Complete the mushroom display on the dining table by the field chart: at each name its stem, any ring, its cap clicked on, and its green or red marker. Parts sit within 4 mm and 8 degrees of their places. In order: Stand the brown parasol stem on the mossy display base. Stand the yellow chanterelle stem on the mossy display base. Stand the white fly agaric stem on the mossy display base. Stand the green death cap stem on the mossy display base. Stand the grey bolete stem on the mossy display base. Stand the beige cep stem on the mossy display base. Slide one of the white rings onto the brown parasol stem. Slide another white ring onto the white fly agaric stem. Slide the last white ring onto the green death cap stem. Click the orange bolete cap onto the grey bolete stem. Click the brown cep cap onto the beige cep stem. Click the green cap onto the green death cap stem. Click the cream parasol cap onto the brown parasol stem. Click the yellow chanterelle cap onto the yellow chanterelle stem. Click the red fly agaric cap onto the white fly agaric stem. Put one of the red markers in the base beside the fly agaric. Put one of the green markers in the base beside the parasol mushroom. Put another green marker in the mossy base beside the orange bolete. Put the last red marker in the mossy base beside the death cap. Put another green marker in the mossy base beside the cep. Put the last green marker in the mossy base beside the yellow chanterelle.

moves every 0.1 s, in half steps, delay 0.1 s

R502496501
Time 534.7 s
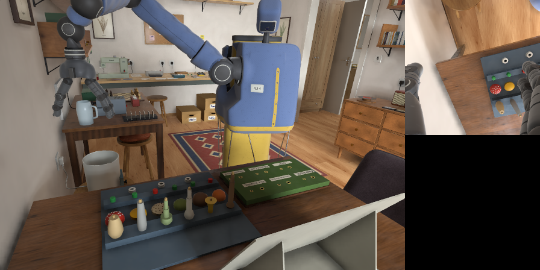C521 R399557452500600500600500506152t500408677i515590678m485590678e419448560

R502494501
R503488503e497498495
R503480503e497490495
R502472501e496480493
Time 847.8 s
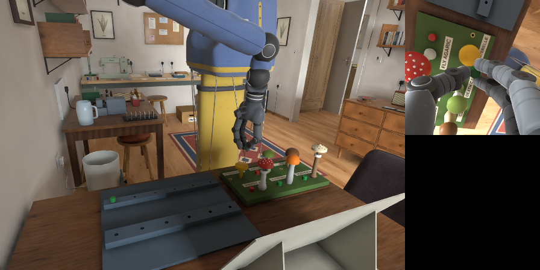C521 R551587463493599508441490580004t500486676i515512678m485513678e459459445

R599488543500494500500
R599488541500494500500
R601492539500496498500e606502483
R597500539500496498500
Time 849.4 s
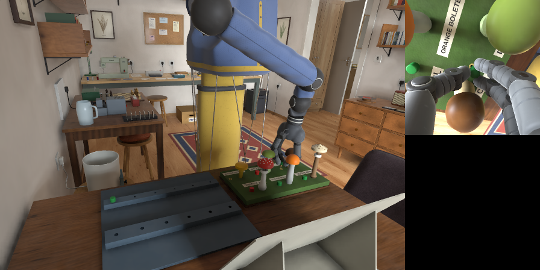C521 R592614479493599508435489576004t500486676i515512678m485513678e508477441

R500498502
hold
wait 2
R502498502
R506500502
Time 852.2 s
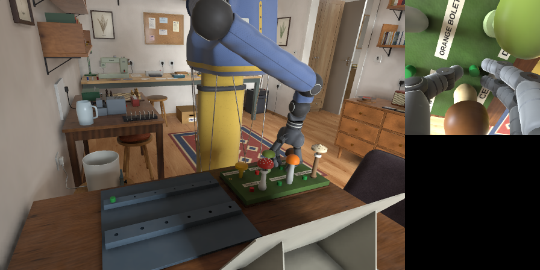C521 R593618479493599508435489576034t500471677i515527678m485527678e509481442

hold
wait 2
R502496502t500499500
R502490502
R500478502
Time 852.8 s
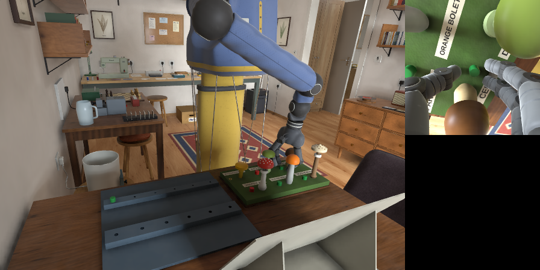C521 R593618479493599508435489576036t500470677i515528678m485528678e509480442

R496458500
R490434498
R490418498
R494410500e484440492
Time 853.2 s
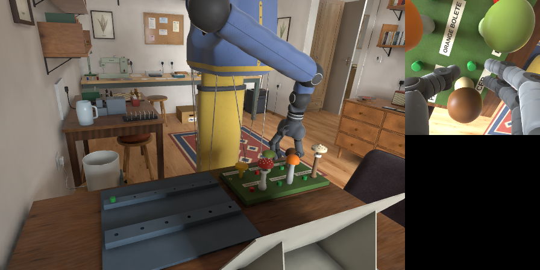C521 R591605478494600508435490576037t500469677i515528678m485528678e504472440

R488418498
R474434491500502502500
R447452480
R423468472500504500500
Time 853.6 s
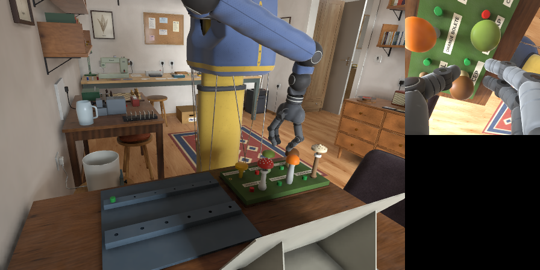C521 R585591475494600507436490576037t500469677i515528678m485528678e496462439

R405482467e394478507
R399492465502504502500
R401498465502506502500
R403504463500506500500
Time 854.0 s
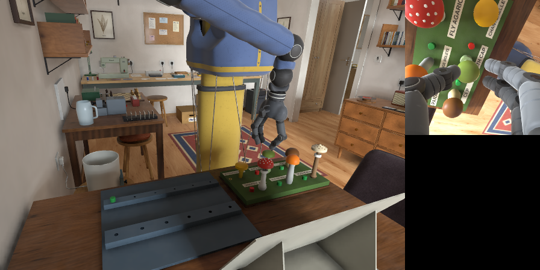C521 R563589467494599508439490578037t500469677i515528678m485528678e472458442

R403506463500506500500e393496527
R401508465500506502500e403492529
R401508463498506502500
R401508463498506500500
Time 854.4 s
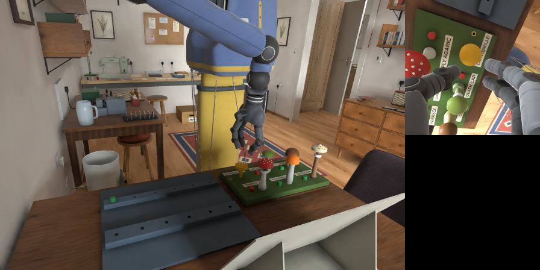C521 R541591459494599508442490581037t500469677i515528678m485528678e450457448

R401506463500506500500
R401508463500506500500e411494543
R403508463498506502500
R401506463498506502500
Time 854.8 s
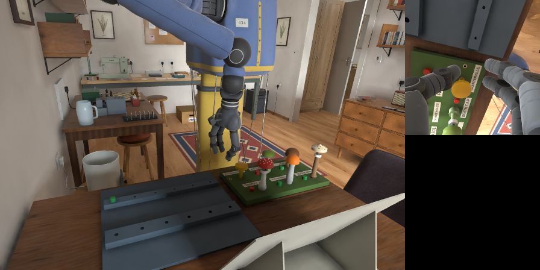C521 R519593450495599509446490584037t500469677i515528678m485528678e430456458

R401506463498506500500
R401508463500506500500
R401508463500506502500e435498548
R401508461498506502500e443498544
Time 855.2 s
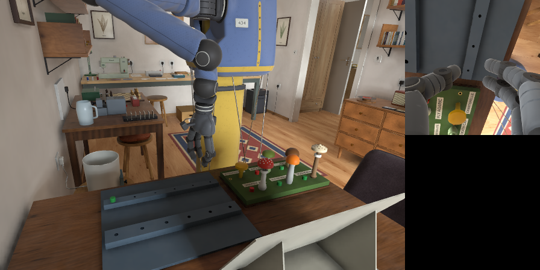C521 R497596442495599509450489586037t500469677i515528678m485528678e414457469

R401508461498506502500e447496546
R401506463498508500500
R401506463498508500500
R399508463498506502500
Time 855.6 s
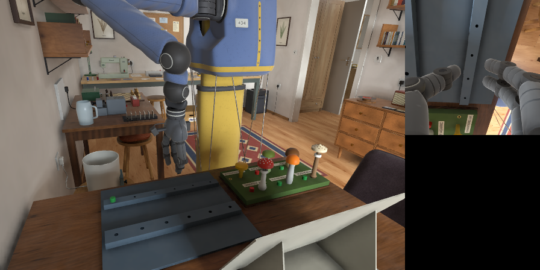C521 R475598433496599509455490589037t500469677i515528678m485528678e402457479

R401508463498504502500e469500531
R401510463500504502500
R401512463500506500500
R401516463498506500500
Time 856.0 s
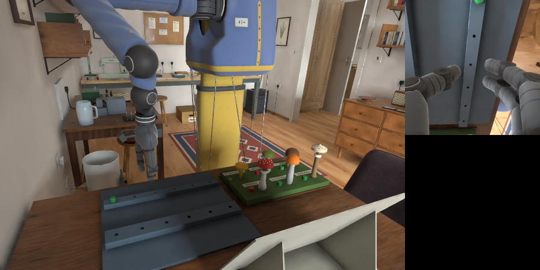C521 R453601424496599510458489590037t500469677i515528678m485528678e395457486

R405520465
R411528465498504502500
R427534472498504502500
R449538481
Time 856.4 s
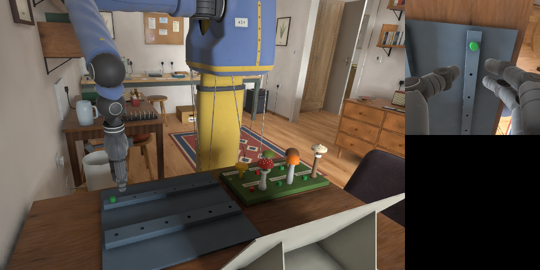C521 R433607417496599510461489591037t500469677i515528678m485528678e393460488

R472532491498502502500
R488522498
R500512502
hold
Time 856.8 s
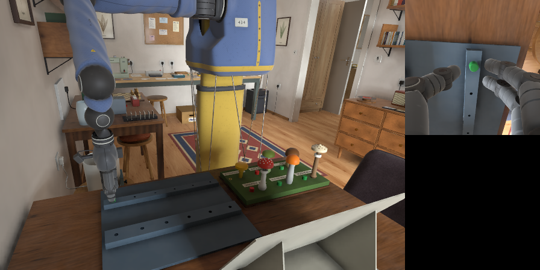C521 R429614415496599510462489592037t500469677i515528678m485528678e395462487

R502496502498500500500
hold
hold
R502506504t500505500i500495500m500494500
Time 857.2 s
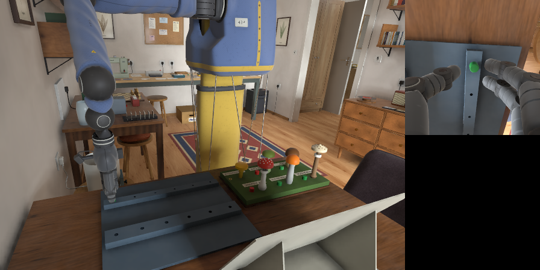C521 R429613415496599509462490592037t500469677i515528678m485528678e394462487

R502514504
R502520504t500505500m500494500
R502520504t500505500i500495500m500494500
R500518504t500505500i500495500m500494500
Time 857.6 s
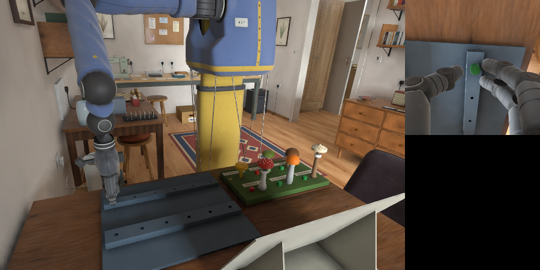C521 R430618416496599510462490592025t500475677i515523678m485522678e396464485

R500510502t500505500i500495500m500494500
Rt500505500i500495500m500494500
Rt500505500i500495500m500494500
Rt500505500i500495500m500494499
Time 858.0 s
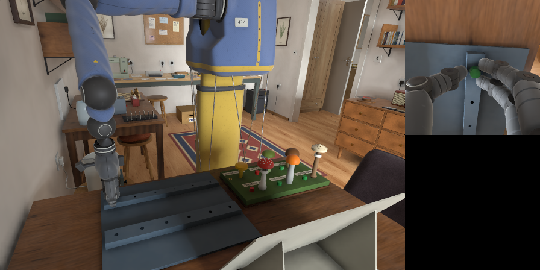C521 R429620416496599509462490592012t500482677i515517678m485515679e396464485

Rt500505500i500495500m500493499
Rt500505500i500495500m500499499
R502498502t500501500i500499500m500498500
Rt500503498i500498498m500496498
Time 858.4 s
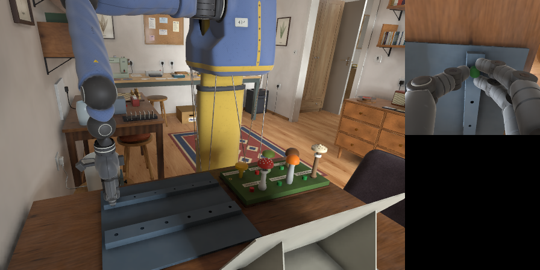C521 R429620416496599509462490592006t500485677i515514679m485514679e396464485

Rt500506497i500495498m500493498
Rt500508497i500494498m500492497
R502496502t500507497
R500494502t500507497i500494498
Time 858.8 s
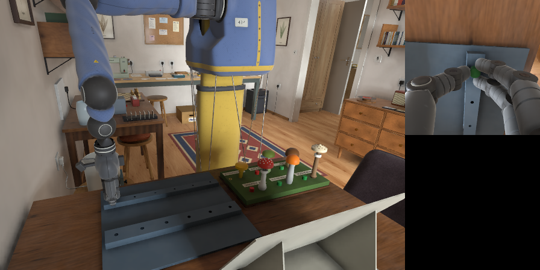C521 R429620416496599509462490592004t500486676i515513678m485512678e397465485

R500492502
R502484502
R502472504
R502458504
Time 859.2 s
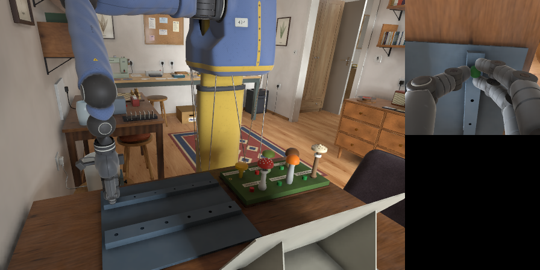C521 R430617416496599509461490592004t500486676i515513678m485511678e395464486

R504448504
R526446511500498500500
R551448521500496500500
R577456530502496500500
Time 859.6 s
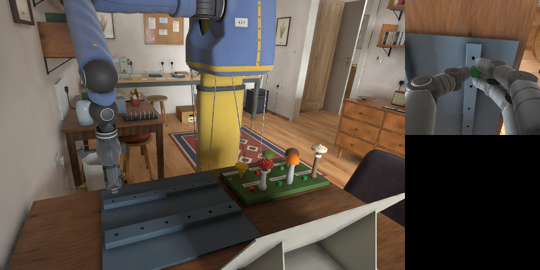C521 R435606418496600508460491591004t500486676i515513678m485511678e392460490

R593468537502494500500
R605476539502494500500
R605482541502494500500e529496467
R605486543502494500500
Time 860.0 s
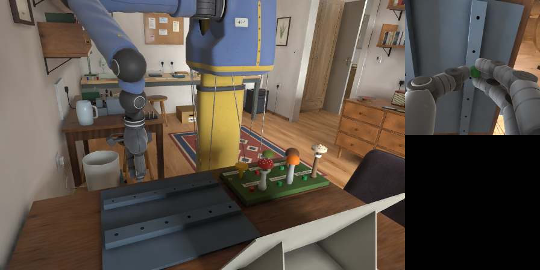C521 R456602425495599509456490589004t500486676i515513678m485511678e396460486

R607488541500492500500
R605492543500492500500
R605492541502492500500e545506457
R605492541502492498500e549502455
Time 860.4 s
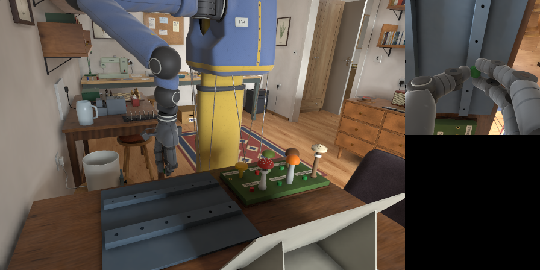C521 R479600434494600508451490587004t500486676i515513678m485511678e404460477

R605492543502492498500e555500452
R603490543500492500500
R603492543500492500500
R605496541502494500500
